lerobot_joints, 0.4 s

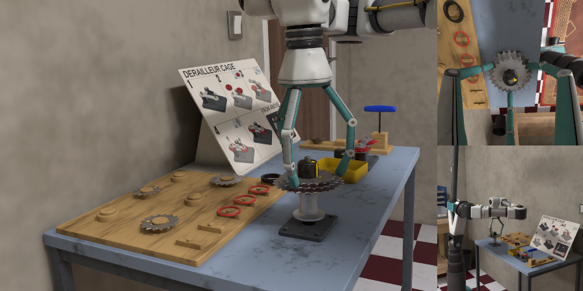R joints 93 41 -82 128 -87 96 120, 351 -80 102, 0 0 -100, -84 54 0, 91, tips 0 -52 200, 45 26 200, -45 26 200. Torso joints 292. Camera 110 588 322, 51 -83 -23, -86 -51 -7
{"j1.pos": 93.3, "j2.pos": 41.1, "j3.pos": -82.1, "j4.pos": 128.2, "j5.pos": -87.2, "j6.pos": 96.4, "j7.pos": 119.8, "grip.pos": 52, "thumb_x.pos": 0.0, "thumb_y.pos": -51.7, "thumb_z.pos": 199.6, "index_x.pos": 44.8, "index_y.pos": 26.3, "index_z.pos": 199.7, "middle_x.pos": -45.0, "middle_y.pos": 26.2, "middle_z.pos": 199.7, "t1.pos": 292.0}

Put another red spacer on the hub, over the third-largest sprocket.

{"j1.pos": 98.9, "j2.pos": 41.6, "j3.pos": -78.3, "j4.pos": 129.4, "j5.pos": -84.6, "j6.pos": 97.2, "j7.pos": 120.1, "grip.pos": 31, "thumb_x.pos": 0.0, "thumb_y.pos": -31.7, "thumb_z.pos": 199.6, "index_x.pos": 27.7, "index_y.pos": 15.8, "index_z.pos": 199.7, "middle_x.pos": -27.0, "middle_y.pos": 15.7, "middle_z.pos": 199.8, "t1.pos": 292.0}
